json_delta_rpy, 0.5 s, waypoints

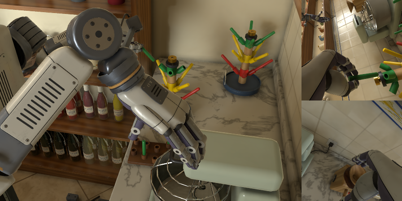R 618 -87 555, 0 0 -100, 100 0 0, 96, tips 15 -12 123, 21 106 124, 4 106 125, -13 107 122, -28 104 102. L 295 559 334, 93 31 -20, -34 92 -18, 6, tips 15 -36 124, 23 -57 125, 6 -57 125, -10 -43 56, -22 -42 51. Base. Camera 740 -461 969, -28 72 -63, 93 36 -1

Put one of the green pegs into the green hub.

{"right": {"position": {"x": 0.8, "y": 0.2, "z": -0.2}}, "left": {"position": {"x": 1.9, "y": 8.4, "z": -7.6}, "rotation": {"roll": 0.2, "pitch": -1.4, "yaw": 0.0}, "grip": 0.00, "thumb": {"thumb_x": 1.3, "thumb_y": -9.6, "thumb_z": -3.0}, "index": {"index_x": -1.0, "index_y": 5.7, "index_z": -1.9}, "middle": {"middle_x": -0.2, "middle_y": 4.9, "middle_z": -2.1}, "ring": {"ring_x": -0.1, "ring_y": -0.2, "ring_z": -0.2}, "little": {"little_x": 0.4, "little_y": 0.0, "little_z": -0.1}}, "base": {"forward": -0.1, "left": 0.1, "turn_left": 0.0}}
